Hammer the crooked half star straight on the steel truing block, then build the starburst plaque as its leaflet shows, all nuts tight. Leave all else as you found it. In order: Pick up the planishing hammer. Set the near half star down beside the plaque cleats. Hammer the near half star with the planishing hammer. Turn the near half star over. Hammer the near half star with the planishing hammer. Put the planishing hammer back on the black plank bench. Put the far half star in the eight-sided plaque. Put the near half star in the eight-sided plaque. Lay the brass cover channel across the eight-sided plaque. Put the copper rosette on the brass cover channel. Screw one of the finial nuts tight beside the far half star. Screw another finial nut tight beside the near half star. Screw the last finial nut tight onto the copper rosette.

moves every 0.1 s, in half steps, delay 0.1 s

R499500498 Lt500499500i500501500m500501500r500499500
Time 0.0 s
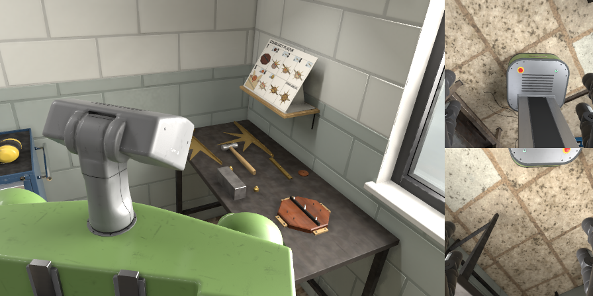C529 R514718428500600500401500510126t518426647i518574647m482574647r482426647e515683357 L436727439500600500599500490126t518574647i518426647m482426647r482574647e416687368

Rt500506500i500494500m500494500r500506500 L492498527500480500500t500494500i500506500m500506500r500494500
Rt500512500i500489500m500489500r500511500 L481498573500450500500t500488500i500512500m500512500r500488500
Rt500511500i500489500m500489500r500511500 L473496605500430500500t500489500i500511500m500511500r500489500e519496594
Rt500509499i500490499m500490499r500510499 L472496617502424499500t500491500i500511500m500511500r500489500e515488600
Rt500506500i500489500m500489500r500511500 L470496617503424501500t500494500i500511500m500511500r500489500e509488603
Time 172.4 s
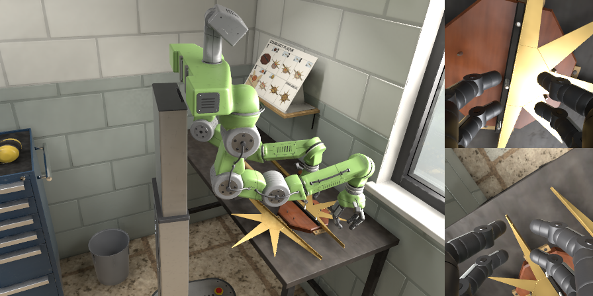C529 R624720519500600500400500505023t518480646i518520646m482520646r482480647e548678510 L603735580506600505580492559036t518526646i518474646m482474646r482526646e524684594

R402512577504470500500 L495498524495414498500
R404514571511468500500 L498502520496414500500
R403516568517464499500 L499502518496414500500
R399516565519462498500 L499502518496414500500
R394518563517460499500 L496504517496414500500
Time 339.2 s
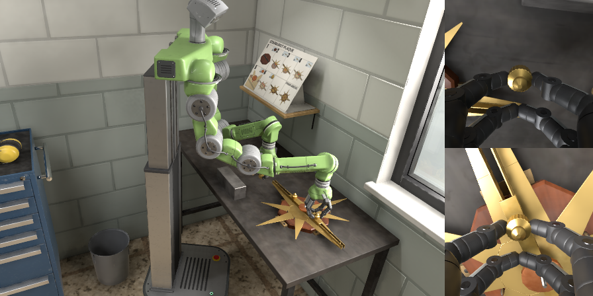C529 R610744563500600500400500492018t518483646i518517646m482505642r482494642e534683566 L559733618499600499449500586018t518518646i518484646m482495642r482506642e501698660

R513500490500620500500
R510500487500620500500
R506500484500620500500
R504500483500620500500
R499500483500620500500
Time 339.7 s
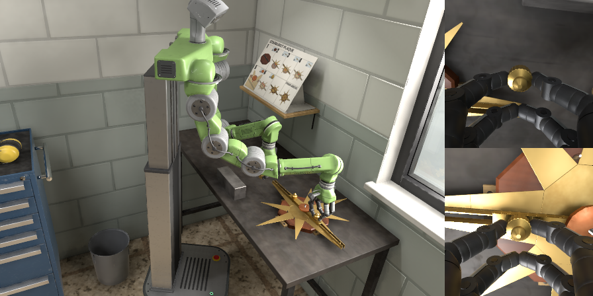C529 R615744560500600500456500590018t518483646i518517646m482505642r482494642e537684564 L559733618499600500449500586018t518518646i518484646m482495642r482506642e501698660

R495500483500620500500
R493500483500620500500
R489500485500620500500
R486500487500620500500
R483500490500620500500
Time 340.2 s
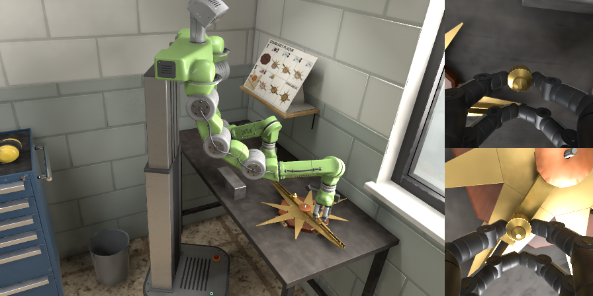C529 R614744556500600500559500581018t519483646i518517646m482505642r482494642e537686563 L559733618499600500449500586018t518518646i518484646m482495642r482506642e501698660

R482500494500620500500
R481500497500620500500
R481500502500620500500t500517492 Li500525489
R483500505498620501500
R483500507498612501500
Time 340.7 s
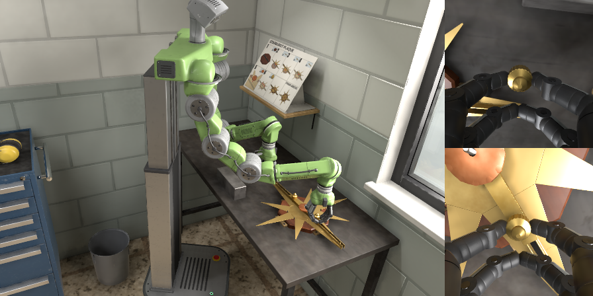C529 R610745554500600500599500486018t519483646i518517646m482505642r482494642e534690562 L559733617499600500449500586018t518518646i518484646m482495642r482506642e501698660

R490500507500572500500
hold
R498498501500504500500
R500498500
Rt500512495i500482493m500492496r500507496
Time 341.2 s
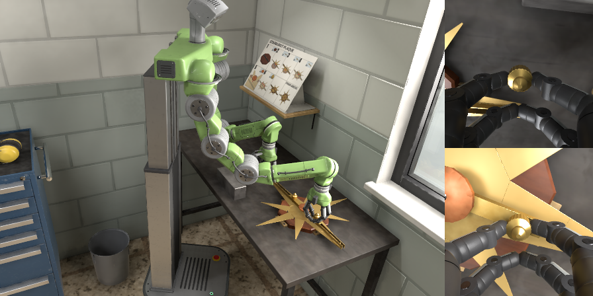C529 R608745555500600500578500437018t518483646i518517646m482505642r482494642e532692563 L559733618499600500449500586018t518518646i518484646m482495642r482506642e501698660

Rt500504499i500494498m500497499r500503499
Rt500499500i500501500m500501500r500499500
Ri500501500r500499500
Rt500499500i500502500m500502500r500498500
Rt500499500i500502500m500502500r500498500
Rt500496500i500504500m500507501r500493501
Rt500495500i500504500m500512503r500489503
Rm500512503r500489503
Rt500499500m500509503r500491503
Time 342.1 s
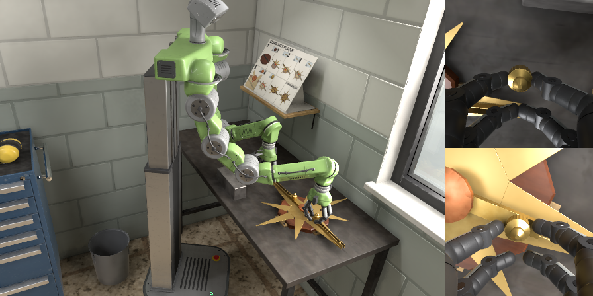C529 R608745555500600500578500437029t518477646i518522647m482514643r482486643e532692563 L559733618499600500449500586018t518518646i518484646m482495642r482506642e501698660

Rt500501500m500505502
Rm500503501r500497501
R498500501500492500500
R504498498500454500500r500499500
R510496493500410500500m500501500
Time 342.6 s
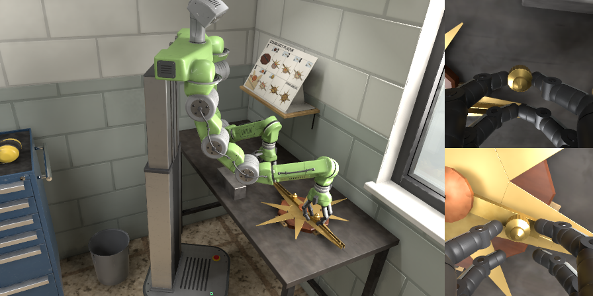C529 R608745555500600500579500439031t518476646i518524647m482523646r482477646e532692563 L559733618499600500449500586018t518518646i518484646m482495642r482506642e501698660

R515496494500388500500
R514498498500382500500
R515496504500382500500
R514498507500382500500
R513498510500382500500
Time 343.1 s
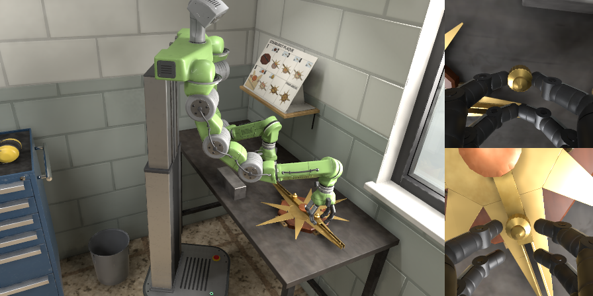C529 R612744554500600500596500528031t518476646i518524647m482524647r482477646e535689562 L559733618499600500449500586018t518518646i518484646m482495642r482506642e501698660

R510498513500382500500
R509498516502382499500
R505498517502384499500
R502498519500382500500
R497498519500382500500
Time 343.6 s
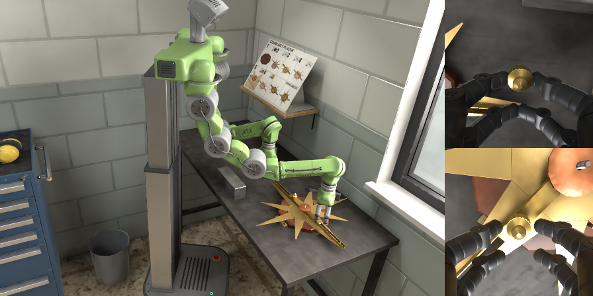C529 R615744557500600500522500598031t518476646i518524647m482524647r482477646e538685563 L559733618499600500449500586018t518518646i518484646m482495642r482506642e501698660

R493498518500382500500
R489498515500384500500
R487498514500382500500
R483498512502382499500
R482498508502382499500
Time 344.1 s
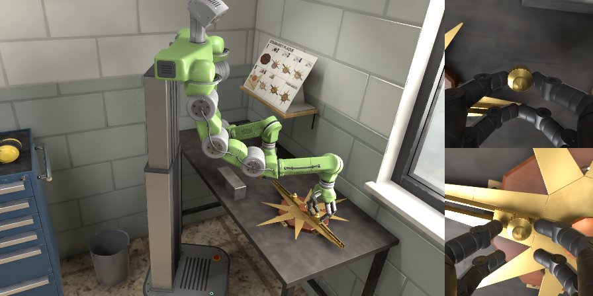C529 R614744561499600500425500567031t518476646i518524647m482524647r482477646e537684565 L559733618499600500449500586018t518518646i518484646m482495642r482506642e501698660

R480500504500382500500
R481500502500382500500
R480498498500382500500
R482498493500382500500
R483498490500382500500
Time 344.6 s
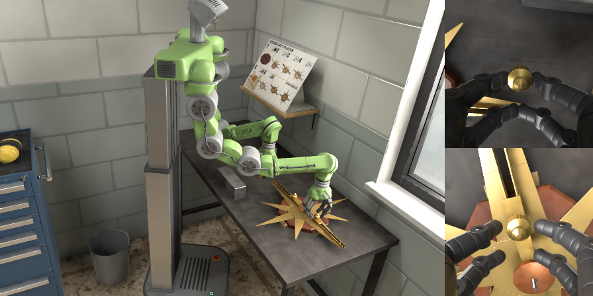C529 R609744562500600500406500467031t518476646i518524647m482524647r482477646e532684565 L559733618499600500449500586018t518518646i518484646m482495642r482506642e501698660

R486498488500384500500
R489500485500382500500
R493500483500382500500
R496498485500382500500
R499498483500384500500
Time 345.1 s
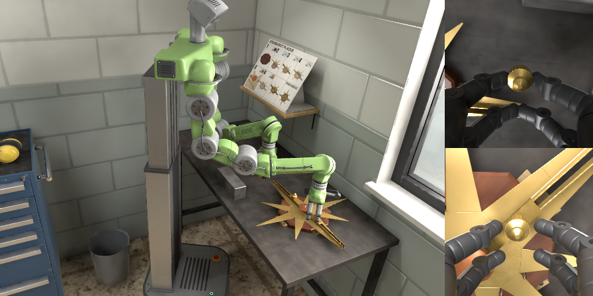C529 R606744559500600500484500401031t518476646i518524647m482524647r482477646e529682564 L559733618499600500449500586018t518518646i518484646m482495642r482506642e501698660

R502498484500390500500
R502498490500430500500
R501498497500474500500
R498498501500496500500
hold
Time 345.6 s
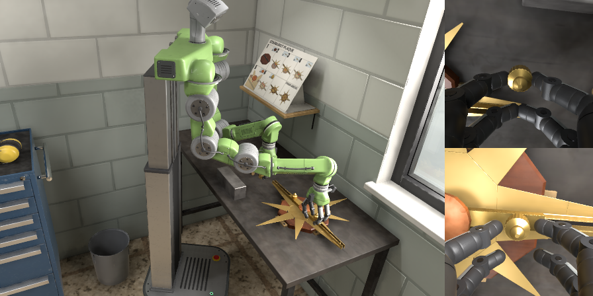C529 R607744556500600500554500416031t518476646i518524647m482524647r482477646e530679563 L559733618499600500449500586018t518518646i518484646m482495642r482506642e501698660

Rt500502500i500497500m500497500r500502500
Rt500508500i500492500m500492500r500507500
Rt500501500i500497500m500497500r500502500
Rt500507498i500488496m500488496r500511497
Rt500514494i500479491m500480491r500520492
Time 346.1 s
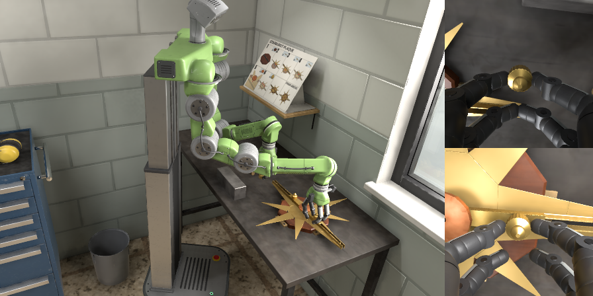C529 R607744556500600500554500416024t518479646i518520647m482519646r482481646e530679563 L559733618499600500449500586018t518518646i518484646m482495642r482506642e501698660

Rt500520492i500472487m500475488r500526488
Rt500518492i500474487r500518491
Rt500520492i500472487m500486494r500515493
R498496501500508500500
R497496508500546500500m500486493
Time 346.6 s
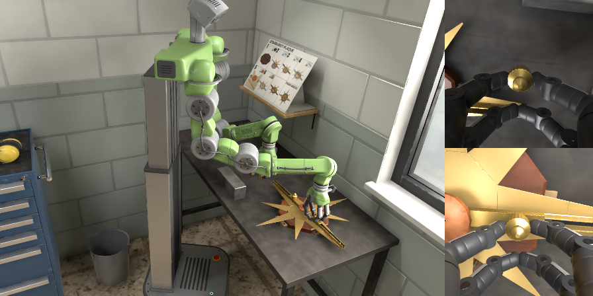C529 R607745556500600500554500416019t518482646i518517646m482505641r482494642e530679563 L559733618499600500449500586018t518518646i518484646m482495642r482506642e501698660

R493498514500590500500
R494498518499614498500
R499498518499618498500
R503498518500620500500
R507498517500620500500
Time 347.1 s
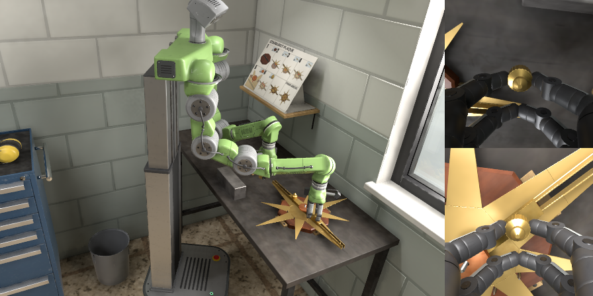C529 R606745559500600500472500404018t518482646i518517646m482505641r482494642e529682564 L559733618499600500449500586018t518518646i518484646m482495642r482506642e501698660

R511498515500618500500
R512498512500618500500
R515498509500618500500
R515498504498620501500
R515498500497618499500
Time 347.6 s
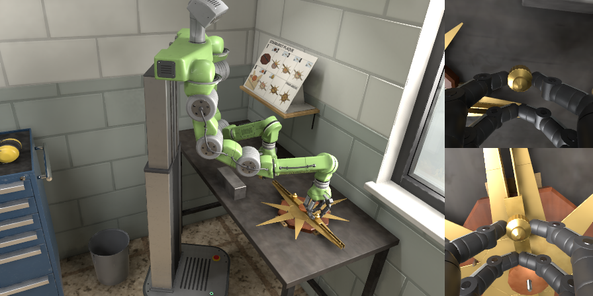C529 R610745563499600500402500479018t518483646i518517646m482505641r482494642e532685565 L559733618499600500449500586018t518518646i518484646m482495642r482506642e501698660

R516498497499620498500
R515498494499620498500
R513498490500618500500
R512498486500618500500
R508498483500620500500
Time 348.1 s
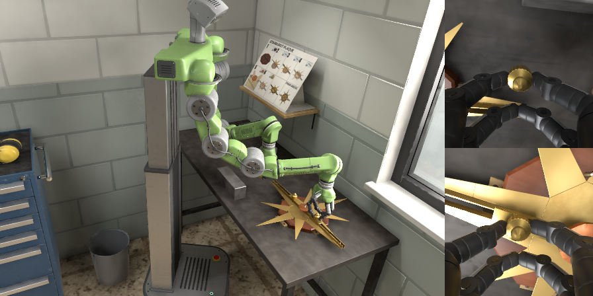C529 R614745562500600500427500569018t518483646i518517646m482505641r482494642e537685565 L559733618499600500449500586018t518518646i518484646m482495642r482506642e501698660

R504498483499618498500
R501498482499618498500
R497498482500618500500
R492498482500620500500
R489498485500620500500
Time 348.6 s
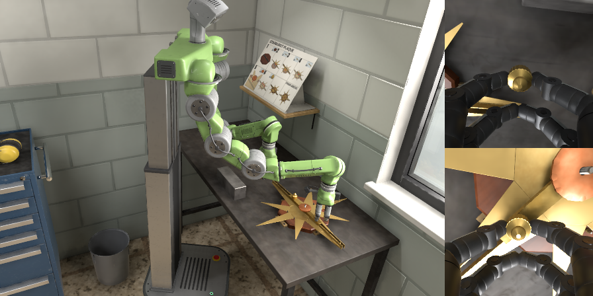C529 R615745557500600500536500593018t518483646i518517646m482505641r482494642e538686563 L559733618499600500449500586018t518518646i518484646m482495642r482506642e501698660

R486498487498618501500
R483498490498618501500
R482498493500618500500
R481498497500618500500
R480498500500618500500
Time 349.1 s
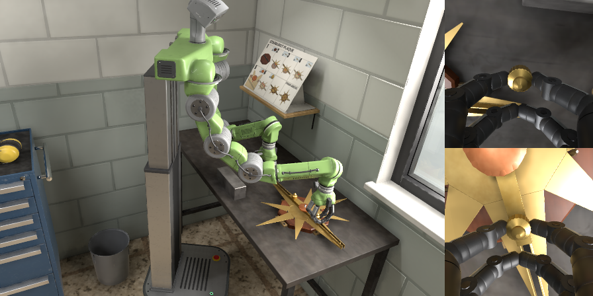C529 R611745554500600500599500513018t518483646i518517646m482505641r482494642e535690562 L559733618499600500449500586018t518518646i518484646m482495642r482506642e501698660

R480498504500618500500
R482498508500612500500
R490498507500572500500
R494498502500528500500
hold
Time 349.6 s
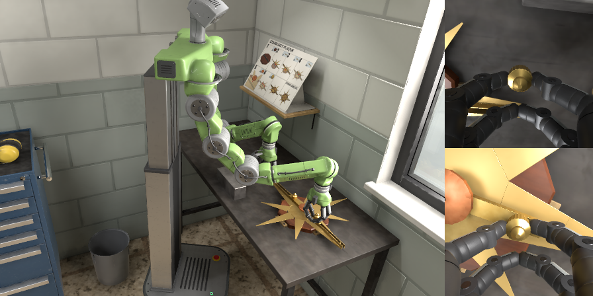C529 R608745555500600500575500434018t518483646i518517646m482505641r482494642e532693563 L559733618499600500449500586018t518518646i518484646m482495642r482506642e501698660

hold
Rt500515494i499478491m500489495r500511494
Rt500505498i500492497m500496498r500504498
Rt500499500i500501500m500501500r500499500
Rt500499500i500501500m500501500r500499500
Rt500499500i500502500m500502500r500499500
Rt500498500i500502500m500502500r500498500
Rt500496500i500504500m500507501r500493501
Rt500495500m500512503r500489503
Rt500498500i500503500m500512503r500488503
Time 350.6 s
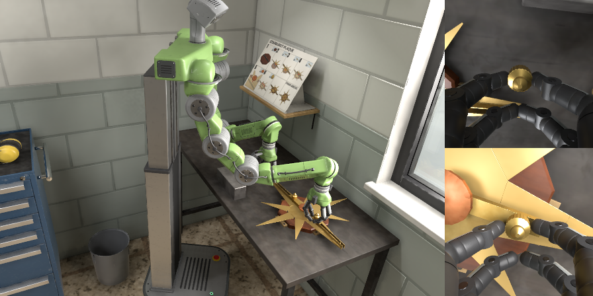C529 R608745555500600500575500434025t518479646i518520646m482508642r482491642e532693562 L559733618499600500449500586018t518518646i518484646m482495642r482506642e501698660

Rm500509503r500491503
Rm500506502
Rr500497501
R498498501500492500500
R506498498500452500500
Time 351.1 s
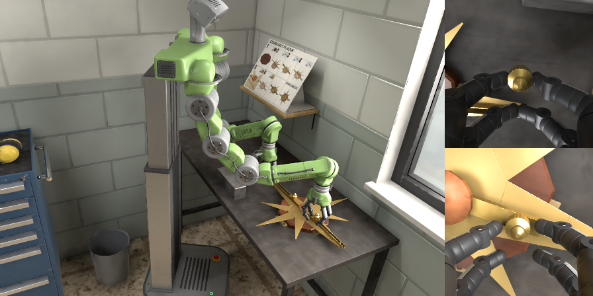C529 R608745555500600500575500434031t518476646i518524646m482523646r482477646e532693563 L559733618499600500449500586018t518518646i518484646m482495642r482506642e501698660

R511498495500410500500r500499500
R515498496500388500500 Lt500484494i500525488
R514498498500382500500
R516498502500382500500
R515498504500380500500
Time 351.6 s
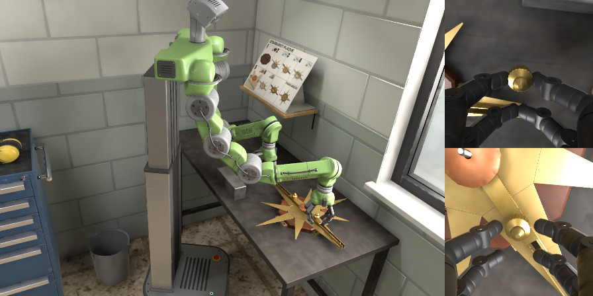C529 R611745554499600500600501503032t518476646i518524646m482523646r482476647e535690562 L559733618499600500449500586018t518518646i518484646m482495642r482506642e501698660

R513498510500382500500
R510498513500382500500
R507498517502382499500
R505498517502382499500
R502498519500382500500
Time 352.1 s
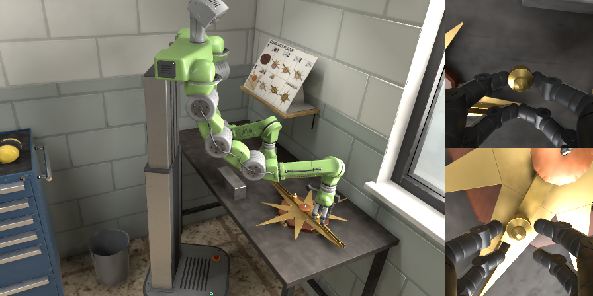C529 R615745556499600500545500589032t518476646i518524646m482523646r482476647e538687563 L559733618499600500449500586018t518518646i518484646m482495642r482506642e501698660

R497498519500382500500
R494498518500380500500
R490498517500380500500
R487498514502382499500
R483498512502382499500
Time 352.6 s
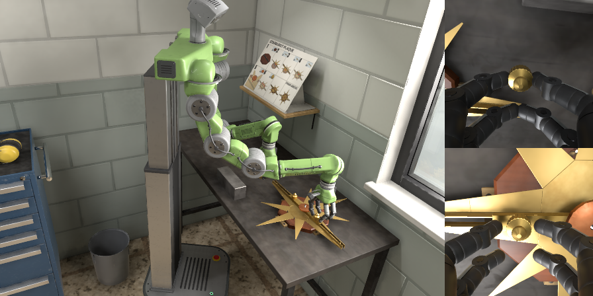C529 R615745560499600500452500588032t518476646i518524646m482523646r482476647e537686565 L559733618499600500449500586018t518518646i518484646m482495642r482506642e501698660

R482498508500382500500
R481498506500382500500
R481500502500382500500
R481500497500382500500
R482498494500382500500
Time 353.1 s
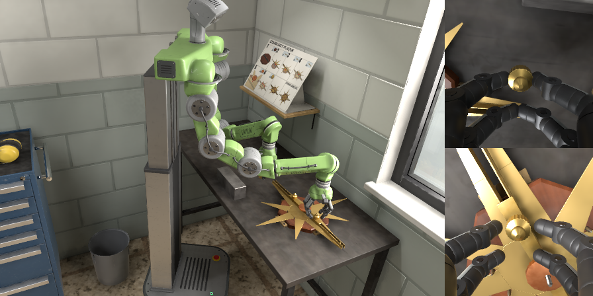C529 R610745563500600500401500490032t518476646i518524646m482523646r482476647e533686566 L559733618499600500449500586018t518518646i518484646m482495642r482506642e501698660

R483498492500382500500
R484498487500382500500
R487498486500380500500
R493498483500382500500
R495500483501382502500
